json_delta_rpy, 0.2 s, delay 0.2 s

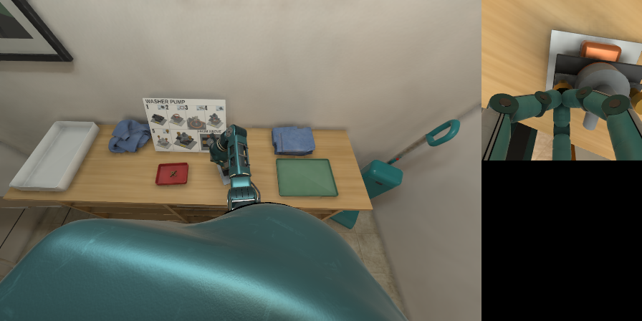R 441 283 116, 0 0 -100, 40 -92 0, 1, tips 0 -9 149, 8 4 149, -7 4 149. Base. Camera 87 27 885, 46 21 -86, 41 -91 0

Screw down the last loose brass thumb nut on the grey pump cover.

{"arm": {"position": {"x": 0.3, "y": -0.5, "z": -0.1}, "rotation": {"roll": -0.1, "pitch": 0.0, "yaw": -23.1}, "thumb": {"thumb_x": 0.0, "thumb_y": 1.6, "thumb_z": -2.0}, "index": {"index_x": -2.5, "index_y": -1.3, "index_z": -2.0}, "middle": {"middle_x": 2.4, "middle_y": -1.2, "middle_z": -1.9}}}
